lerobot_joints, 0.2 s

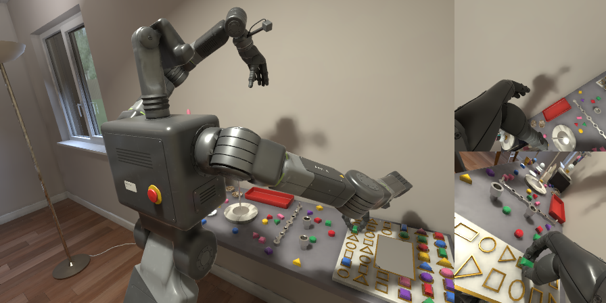R joints 52 41 -45 36 96 -86 -106, 492 -411 35, 0 0 -100, 5 100 0, 11, tips 15 32 124, 24 58 126, 7 59 125, -10 42 56, -22 42 51. L joints 128 4 -77 75 88 -103 72, 420 -66 591, 0 0 -100, -100 0 0, 96, tips 15 12 123, 21 -106 124, 4 -106 125, -13 -107 122, -28 -104 102. Torso joints 376. Base. Camera -379 -496 608, 76 58 -29, 58 -81 -9
{"right_j1.pos": 51.6, "right_j2.pos": 41.2, "right_j3.pos": -44.5, "right_j4.pos": 35.6, "right_j5.pos": 96.0, "right_j6.pos": -85.9, "right_j7.pos": -106.4, "right_grip.pos": 12, "right_thumb_x.pos": 15.0, "right_thumb_y.pos": 32.4, "right_thumb_z.pos": 124.3, "right_index_x.pos": 23.7, "right_index_y.pos": 58.0, "right_index_z.pos": 125.9, "right_middle_x.pos": 6.7, "right_middle_y.pos": 59.2, "right_middle_z.pos": 124.9, "right_ring_x.pos": -10.0, "right_ring_y.pos": 42.0, "right_ring_z.pos": 55.9, "right_little_x.pos": -21.9, "right_little_y.pos": 42.0, "right_little_z.pos": 50.8, "left_j1.pos": 128.4, "left_j2.pos": 3.7, "left_j3.pos": -76.6, "left_j4.pos": 75.4, "left_j5.pos": 87.7, "left_j6.pos": -103.4, "left_j7.pos": 71.6, "left_grip.pos": 100, "left_thumb_x.pos": 15.1, "left_thumb_y.pos": 12.0, "left_thumb_z.pos": 123.1, "left_index_x.pos": 21.1, "left_index_y.pos": -105.7, "left_index_z.pos": 124.2, "left_middle_x.pos": 4.0, "left_middle_y.pos": -106.2, "left_middle_z.pos": 125.3, "left_ring_x.pos": -12.5, "left_ring_y.pos": -106.9, "left_ring_z.pos": 121.6, "left_little_x.pos": -28.1, "left_little_y.pos": -104.4, "left_little_z.pos": 102.2, "t1.pos": 376.0, "forward.pos": 0.0, "left.pos": 0.0, "turn_left.pos": 0.0}

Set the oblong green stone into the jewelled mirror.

{"right_j1.pos": 51.7, "right_j2.pos": 41.0, "right_j3.pos": -44.6, "right_j4.pos": 35.1, "right_j5.pos": 95.9, "right_j6.pos": -85.9, "right_j7.pos": -106.6, "right_grip.pos": 0, "right_thumb_x.pos": 17.0, "right_thumb_y.pos": 46.8, "right_thumb_z.pos": 119.8, "right_index_x.pos": 22.0, "right_index_y.pos": 49.1, "right_index_z.pos": 122.9, "right_middle_x.pos": 6.1, "right_middle_y.pos": 52.7, "right_middle_z.pos": 122.1, "right_ring_x.pos": -10.1, "right_ring_y.pos": 42.3, "right_ring_z.pos": 55.8, "right_little_x.pos": -21.4, "right_little_y.pos": 41.6, "right_little_z.pos": 51.1, "left_j1.pos": 128.4, "left_j2.pos": 3.8, "left_j3.pos": -76.6, "left_j4.pos": 75.4, "left_j5.pos": 87.7, "left_j6.pos": -103.4, "left_j7.pos": 71.6, "left_grip.pos": 100, "left_thumb_x.pos": 15.1, "left_thumb_y.pos": 12.0, "left_thumb_z.pos": 123.1, "left_index_x.pos": 21.1, "left_index_y.pos": -105.7, "left_index_z.pos": 124.2, "left_middle_x.pos": 4.0, "left_middle_y.pos": -106.2, "left_middle_z.pos": 125.3, "left_ring_x.pos": -12.5, "left_ring_y.pos": -106.9, "left_ring_z.pos": 121.6, "left_little_x.pos": -28.1, "left_little_y.pos": -104.4, "left_little_z.pos": 102.2, "t1.pos": 376.0, "forward.pos": 0.0, "left.pos": 0.0, "turn_left.pos": 0.0}
